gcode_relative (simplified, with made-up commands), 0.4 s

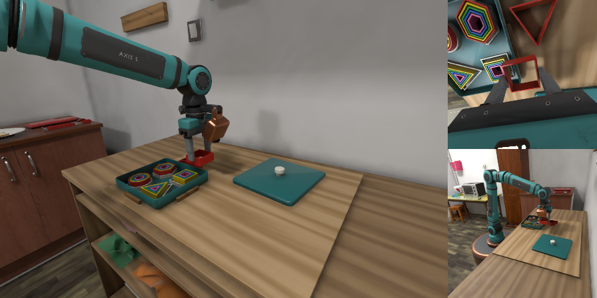R 702 -15 91, 0 0 -100, 99 11 0, 63. Base. Camera 304 -543 340, 65 68 -34, 71 -70 -5

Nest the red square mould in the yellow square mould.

G91 G1 X-41.4 Y-1.5 Z-10.4 A0.0 B0.0 C0.0 S59.4
